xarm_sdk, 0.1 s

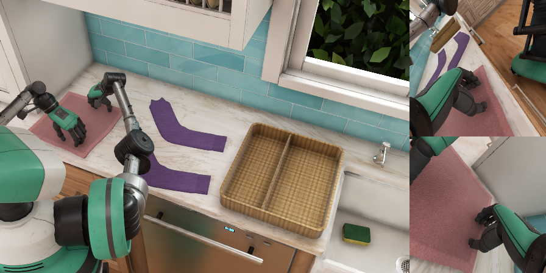R 725 -113 933, 18 -11 -98, 51 86 0, 45, tips 15 16 124, 21 77 125, 4 77 125, -12 78 122, -27 79 109. L 554 -3 931, 0 0 -100, 51 86 0, 45, tips 15 -17 124, 21 -76 125, 4 -77 125, -12 -78 122, -27 -80 109. Base. Camera -526 -341 2030, 69 -10 -72, -13 -99 2
right.set_servo_cartesian([724.6, -113.0, 932.9, -179.8, 12.2, 149.7])
right.set_gripper_position(402)
right.move_thumb(15.0, 16.4, 124.4)
right.move_index(21.0, 76.7, 125.5)
right.move_middle(4.1, 76.9, 124.9)
right.move_ring(-12.4, 77.9, 121.7)
right.move_little(-27.5, 79.5, 109.2)
left.set_servo_cartesian([553.7, -2.8, 931.2, -179.9, -0.1, 149.5])
left.set_gripper_position(397)
left.move_thumb(15.2, -16.7, 124.0)
left.move_index(20.9, -76.1, 125.0)
left.move_middle(4.1, -77.0, 124.8)
left.move_ring(-12.4, -77.8, 121.7)
left.move_little(-27.3, -79.7, 109.4)
base.move(0.0, 0.0, 0.0)

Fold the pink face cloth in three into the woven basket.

right.set_servo_cartesian([725.2, -113.2, 929.4, -179.8, 12.2, 149.7])
right.set_gripper_position(397)
right.move_thumb(15.0, 17.4, 124.4)
right.move_index(20.9, 76.4, 125.6)
right.move_middle(4.1, 76.2, 125.4)
right.move_ring(-12.4, 76.8, 121.7)
right.move_little(-27.4, 79.3, 109.3)
left.set_servo_cartesian([553.7, -3.3, 927.8, -179.9, -0.2, 149.6])
left.set_gripper_position(399)
left.move_thumb(15.3, -16.4, 124.0)
left.move_index(20.9, -76.3, 125.0)
left.move_middle(4.1, -77.2, 124.8)
left.move_ring(-12.4, -76.8, 121.7)
left.move_little(-27.2, -79.6, 109.4)
base.move(-0.1, -0.1, 0.0)
